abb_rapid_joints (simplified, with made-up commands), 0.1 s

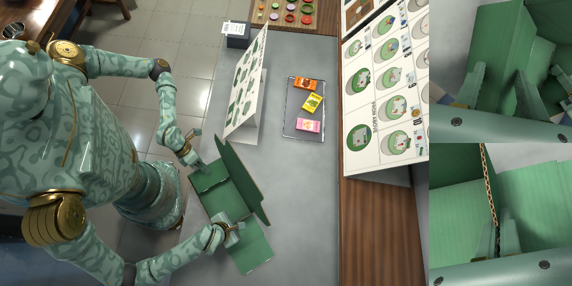R joints 11 35 -9 107 61 -82 22, 497 -308 29, 54 18 -82, 33 -94 1, 3. L joints 60 15 -89 110 46 -80 147, 410 -87 71, 47 -45 -76, 26 -75 61, 37. Torso joints 375. Base. Camera 438 -349 975, 3 37 -93, 98 -19 -4
T_ROB_R: MoveAbsJ [11.4,35.0,-9.5,106.7,61.2,-82.4,21.9], v10, fine, tool0;
T_ROB_R: g_MoveTo 2.5;
T_ROB_L: MoveAbsJ [60.5,15.1,-89.4,109.7,45.8,-80.2,147.4], v10, fine, tool0;
T_ROB_L: g_MoveTo 37.3;
Set_torso [375.1];
Set_base [0.0,0.0,0.0];

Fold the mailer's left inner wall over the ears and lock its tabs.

T_ROB_R: MoveAbsJ [10.7,34.2,-9.8,106.1,59.7,-80.5,20.5], v80, fine, tool0;
T_ROB_R: g_MoveTo 0.0;
T_ROB_L: MoveAbsJ [63.3,9.8,-91.1,105.5,53.1,-91.2,150.5], v300, fine, tool0;
T_ROB_L: g_MoveTo 31.8;
Set_base [0.1,-0.1,0.0];
